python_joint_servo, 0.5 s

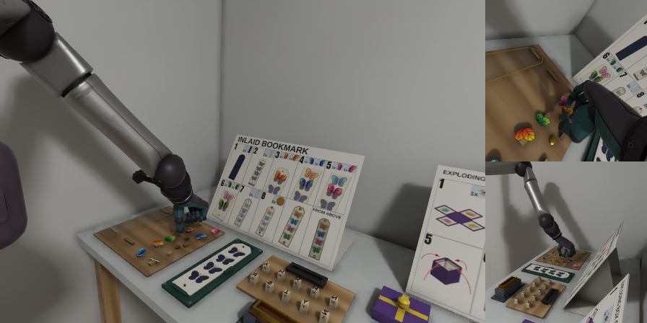R joints -31 88 -41 86 -37 -31 82, 619 19 28, -2 3 -100, 100 -5 -2, 3, tips 17 33 107, 18 59 108, 7 44 67, -10 41 60, -21 40 55. Torso joints 871. Base. Camera -6 -306 423, 93 25 -26, 27 -96 4
arm.servo_j([-0.542, 1.531, -0.715, 1.504, -0.642, -0.544, 1.425])
arm.gripper.move(0.003)
arm.move_thumb(0.017, 0.033, 0.107)
arm.move_index(0.018, 0.059, 0.108)
arm.move_middle(0.007, 0.044, 0.067)
arm.move_ring(-0.010, 0.041, 0.060)
arm.move_little(-0.021, 0.040, 0.055)
torso.move(0.871)
base.move(0.000, 0.000, 0.000)

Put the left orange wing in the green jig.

arm.servo_j([-0.326, 1.612, -0.825, 1.416, -0.878, -0.989, 1.211])
arm.gripper.move(0.000)
arm.move_thumb(0.018, 0.036, 0.105)
arm.move_index(0.019, 0.056, 0.107)
arm.move_little(-0.021, 0.041, 0.054)
torso.move(0.872)
